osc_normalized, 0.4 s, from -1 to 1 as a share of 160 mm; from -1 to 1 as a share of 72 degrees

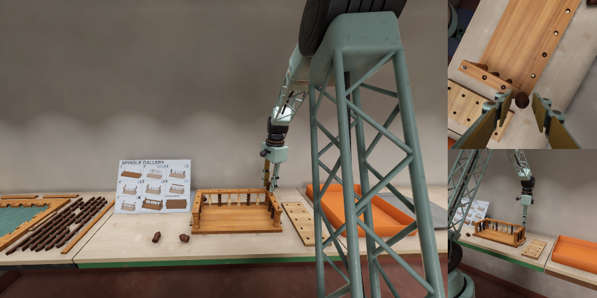R 646 -318 1005, 0 1 -100, 100 1 0, 46. Base. Head -21 20. Camera 67 177 1482, 88 -34 -34, -36 -93 0

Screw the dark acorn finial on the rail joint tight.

[-0.001, -0.001, -0.008, -0.003, -0.003, -0.001, 0.99, 0.000, 0.000, 0.000, 0.000, 0.000]
